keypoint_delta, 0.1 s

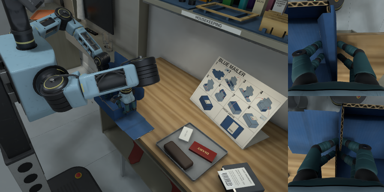R -60 754 844, 2 100 -1, -67 2 74, 0, tips 18 2 127, 19 15 127, -19 7 125, -19 -7 124. L -200 768 1021, 1 100 -2, -59 2 81, 34, tips 19 9 131, 19 -41 131, -19 -40 131, -19 11 131. Base. Camera 1642, 3 61 79, 100 -4 0

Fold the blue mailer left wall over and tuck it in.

R499505499500500499500500499t500513492i500483492m500487493r500513493 L500500500521500473480501528t500475484i500545485m500545484r500466475 B500500500
